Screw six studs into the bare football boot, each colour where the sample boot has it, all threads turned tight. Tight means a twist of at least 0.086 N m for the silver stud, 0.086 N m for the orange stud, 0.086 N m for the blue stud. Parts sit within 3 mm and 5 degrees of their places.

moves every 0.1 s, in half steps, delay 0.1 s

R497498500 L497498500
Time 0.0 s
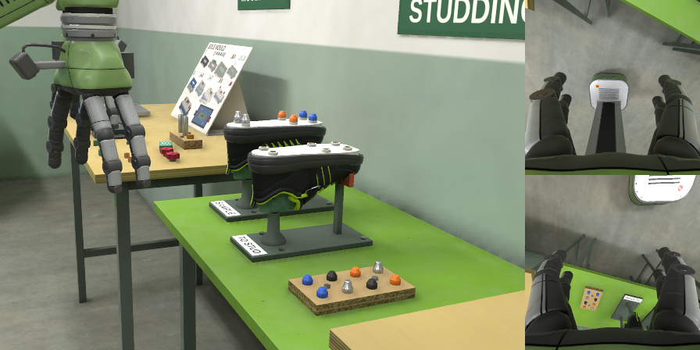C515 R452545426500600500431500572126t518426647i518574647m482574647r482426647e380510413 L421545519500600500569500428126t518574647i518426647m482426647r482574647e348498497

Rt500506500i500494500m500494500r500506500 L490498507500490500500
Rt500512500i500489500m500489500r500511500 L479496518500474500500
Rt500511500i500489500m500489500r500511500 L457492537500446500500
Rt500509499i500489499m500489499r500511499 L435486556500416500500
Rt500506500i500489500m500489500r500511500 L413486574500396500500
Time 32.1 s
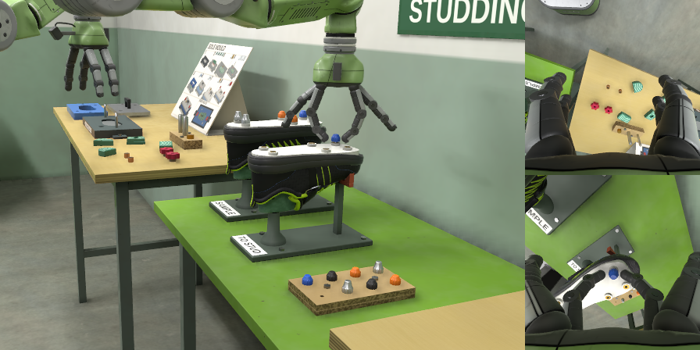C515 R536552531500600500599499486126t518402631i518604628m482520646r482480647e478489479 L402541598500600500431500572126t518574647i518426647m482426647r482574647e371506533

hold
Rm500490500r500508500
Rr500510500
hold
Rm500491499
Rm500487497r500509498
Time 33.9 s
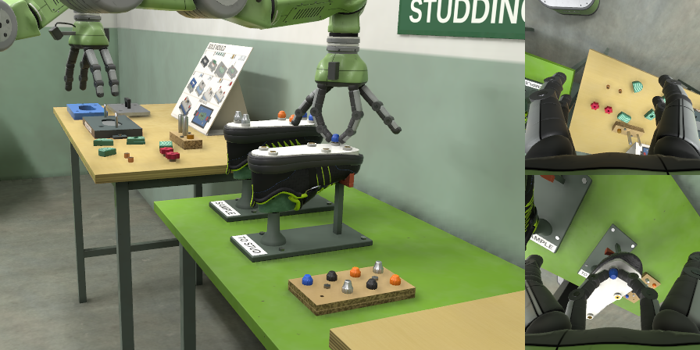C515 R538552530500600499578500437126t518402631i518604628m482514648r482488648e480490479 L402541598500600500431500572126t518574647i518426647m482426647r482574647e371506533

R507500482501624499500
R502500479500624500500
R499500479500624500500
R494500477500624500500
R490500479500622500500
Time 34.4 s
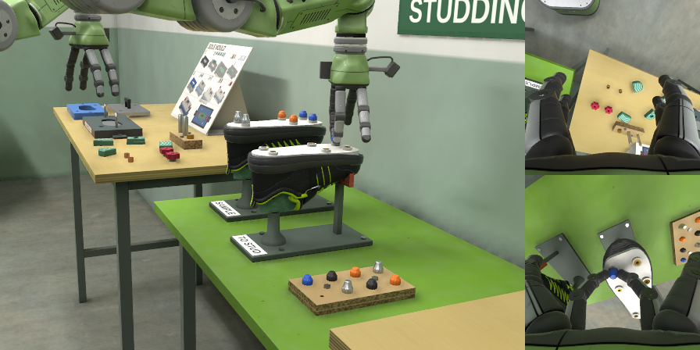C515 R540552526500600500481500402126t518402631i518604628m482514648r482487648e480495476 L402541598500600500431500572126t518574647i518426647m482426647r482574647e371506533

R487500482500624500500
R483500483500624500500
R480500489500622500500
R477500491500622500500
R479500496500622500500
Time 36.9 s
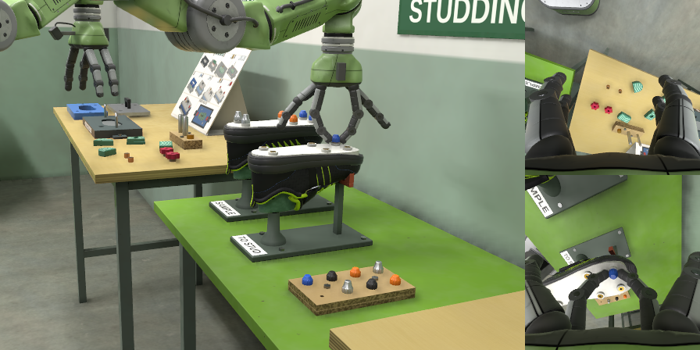C515 R535552531501600500600499506126t518402631i518604628m482514649r482487648e478501479 L402541598500600500431500572126t518574647i518426647m482426647r482574647e371506533

hold
Rm500504500r500494500
Rm500507500r500489500
Rm500510501
Rm500509501
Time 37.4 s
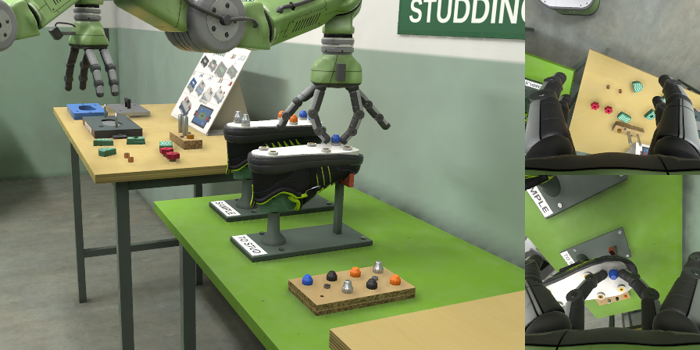C515 R535553531500600500600500506126t518402631i518604628m482519649r482480648e478502479 L402541598500600500431500572126t518574647i518426647m482426647r482574647e371506533

Rm500502500r500501500
Rm500497499r500504500
Rm500493499
Rm500496499
Rm500499499r500500499
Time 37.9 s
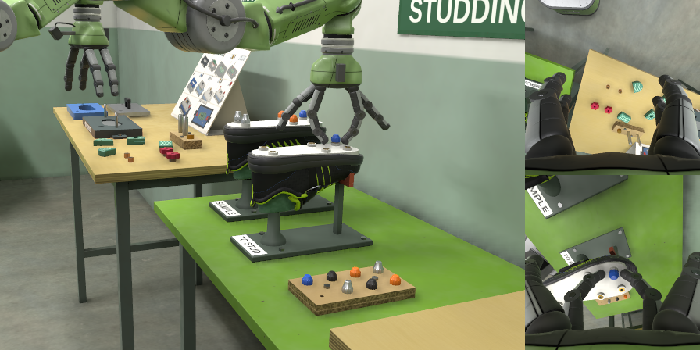C515 R535553531500600500600500506126t518402631i518604628m482518648r482481647e478502479 L402541598500600500431500572126t518574647i518426647m482426647r482574647e371506533

Rm500501499
hold
Rm500501499
hold
R497496497500496500500
R494496497500476500500
R490498496500450500500
R486498491500418500500
R483498489500394500500
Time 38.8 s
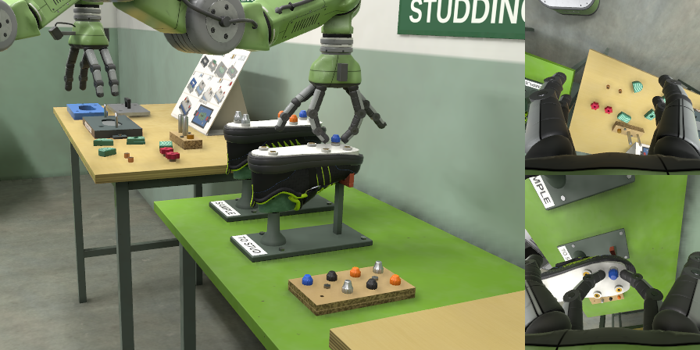C515 R534553531500600500595500530126t518402631i518604628m482519647r482481647e477503479 L402541598500600500431500572126t518574647i518426647m482426647r482574647e371506533

R483498486500380500500
R485498484500378500500
R490498482500378500500
R494498480500378500500
R499498479499378501500
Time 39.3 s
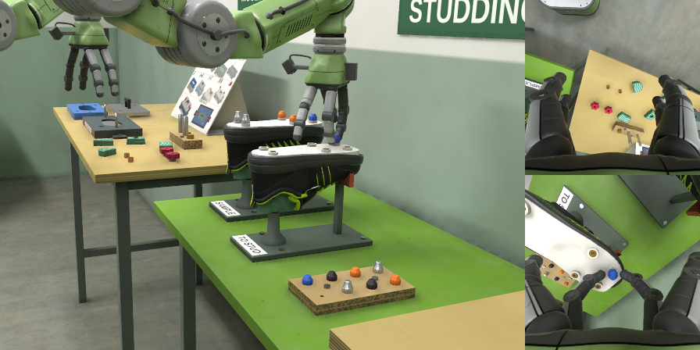C515 R531552528501600501521499598126t518402631i518604628m482519647r482481647e475507476 L402541598500600500431500572126t518574647i518426647m482426647r482574647e371506533

R502498479499378501500
R506498480500378500500
R507498482500378500500
R510500484500378500500
R514498489500378500500
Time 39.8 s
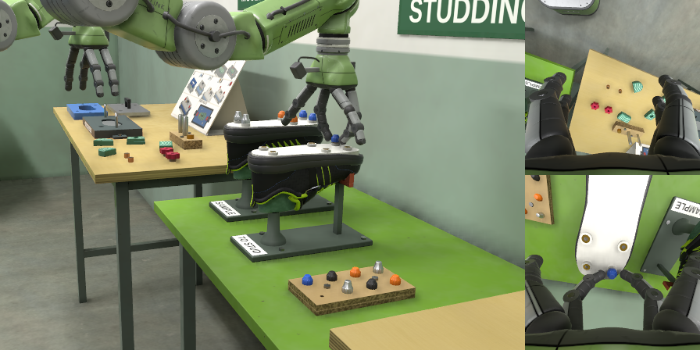C515 R532552523500600500424499565126t518402631i518604628m482519647r482481647e475506474 L402541598500600500431500572126t518574647i518426647m482426647r482574647e371506533

R517498492500378500500
R516498496500378500500e513484504
R516498499501378499500
R516498504501378499500
R514496509501378499500
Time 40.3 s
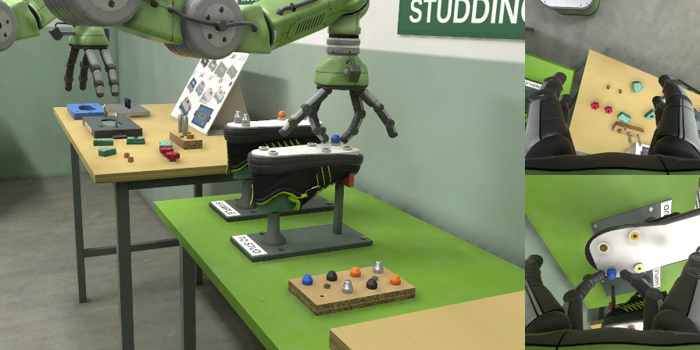C515 R537553523499600500407499463126t518402631i518604628m482519647r482481647e478502474 L402541598500600500431500572126t518574647i518426647m482426647r482574647e371506533

R511496511501378499500
R507498513501378499500
R506498514500378500500
R500498514500378500500
R496498516501378499500
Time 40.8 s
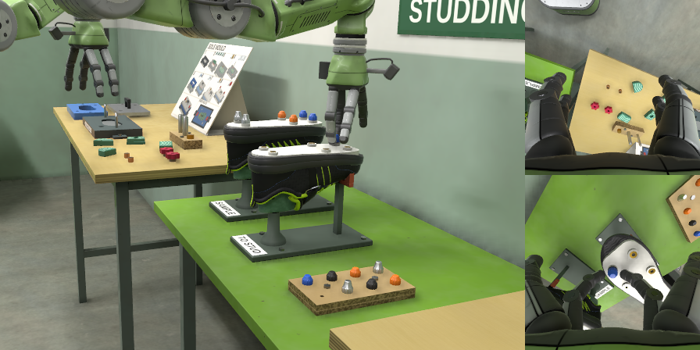C515 R540553526499600499490499401126t518402631i518604628m482519647r482481647e481494477 L402541598500600500431500572126t518574647i518426647m482426647r482574647e371506533

R493498516501380499500
R489498514501380499500
R486496511501378499500
R482500507500382500500
R484498504500402500500
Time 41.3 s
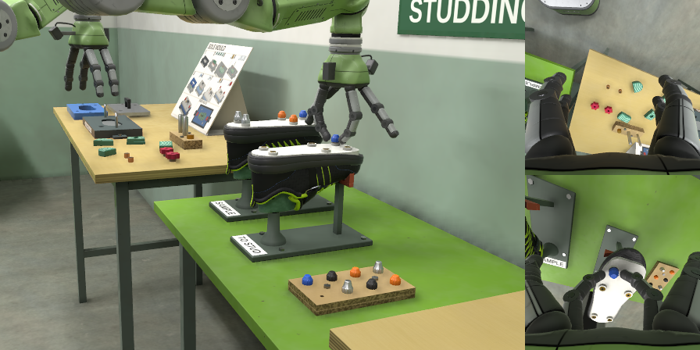C515 R538553530501600500583499444126t518402631i518604628m482519647r482481647e479490479 L402541598500600500431500572126t518574647i518426647m482426647r482574647e371506533

R487498501500428500500
R493500499500460500500
hold
hold
hold
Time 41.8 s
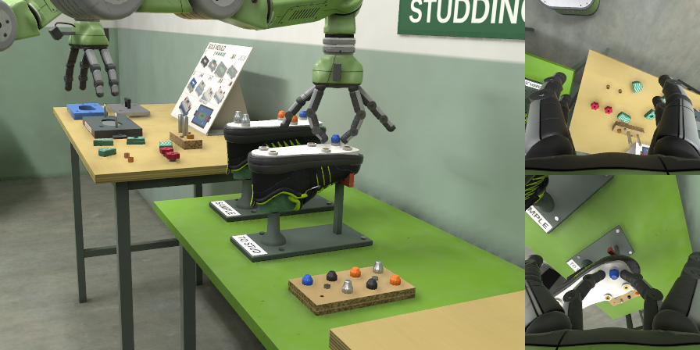C515 R536553531501600500599499485126t518402631i518604628m482519647r482481647e478489479 L402541598500600500431500572126t518574647i518426647m482426647r482574647e371506533

Rm500491500r500510500
hold
Rm500492500
R497498497m500488498r500505499
Rm500486497r500508497
Rr500511496
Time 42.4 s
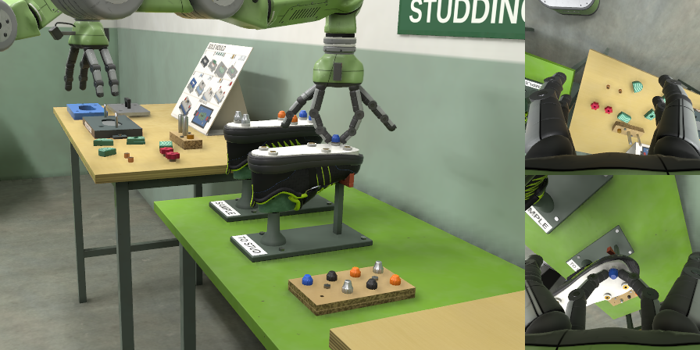C515 R536552531501600500599499485126t518402631i518604628m482514649r482487648e478489479 L402541598500600500431500572126t518574647i518426647m482426647r482574647e371506533

Rr500514494
Rr500517492
Rr500518492
Rr500518492
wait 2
R501500496501524501500
R504500496501550501500
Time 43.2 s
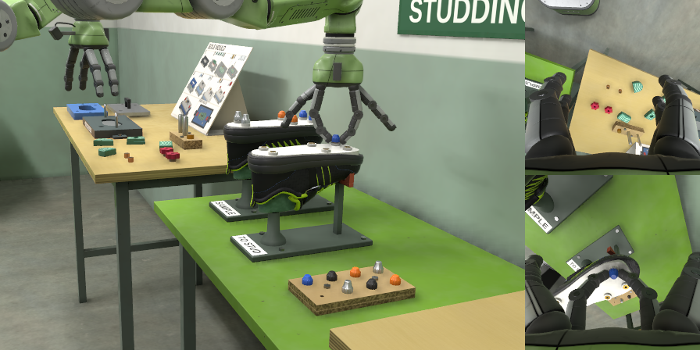C515 R536552531500600500598499479126t518402631i518604628m482515649r482488647e478489479 L402541598500600500431500572126t518574647i518426647m482426647r482574647e371506533

R509500492500582500500
R510500490500604500500
R510500487500616500500
R509500483500620500500
R503500480500620500500
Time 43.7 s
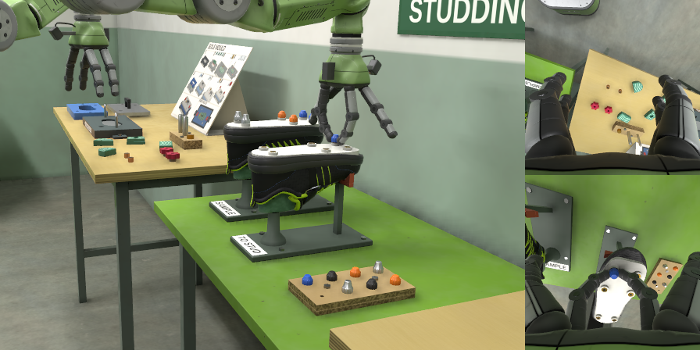C515 R539552529500600499546499411126t518402631i518604628m482515649r482489647e480492479 L402541598500600500431500572126t518574647i518426647m482426647r482574647e371506533

R502500479500618500500
R496500479500618500500
R493500479500618500500
R489500480500618500500
R485500482500618500500
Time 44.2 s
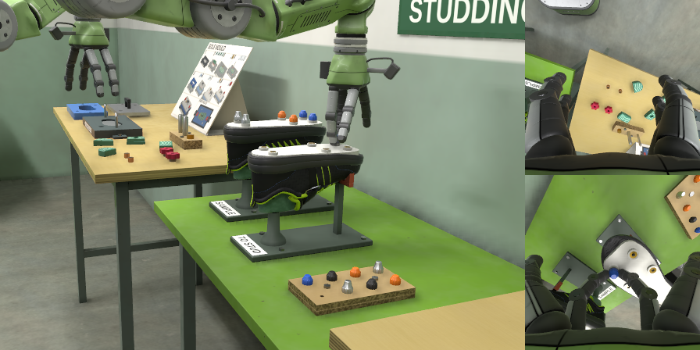C515 R540552525500600499445499416126t518402631i518604628m482515649r482488647e480498476 L402541598500600500431500572126t518574647i518426647m482426647r482574647e371506533

R482500484500620500500
R480500489500620500500
R477500491500618500500r500505498
R479500496500614500500r500507498
R482500498500594500500r500510496
